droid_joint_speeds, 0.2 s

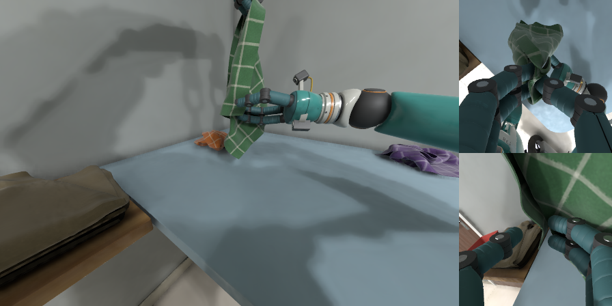R joints 64 40 -39 85 139 -47 39, 535 45 140, 0 100 0, 87 0 -50, 26, tips 0 -22 145, 12 21 147, -12 21 147. L joints 141 29 -98 36 -56 104 -29, 592 43 333, 0 -1 -100, 41 -91 1, 0, tips 0 5 146, 12 -4 147, -12 -5 148. Torso joints 423. Base. Head 10 22. Camera 193 16 173, 91 16 -38, 17 -98 0

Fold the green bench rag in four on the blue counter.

[0.00, 0.00, 0.00, 0.00, 0.00, 0.00, 0.00, 0.87, 0.000, 0.023, -0.003, 0.000, -0.024, -0.001, 0.000, -0.030, -0.001, 0.00, 0.00, 0.00, 0.00, 0.00, 0.00, 0.00, 1.00, 0.000, 0.000, 0.000, 0.000, 0.000, 0.000, 0.000, 0.000, 0.000, 0.000, 0.000, 0.000, 0.00, 0.00, 0.00]
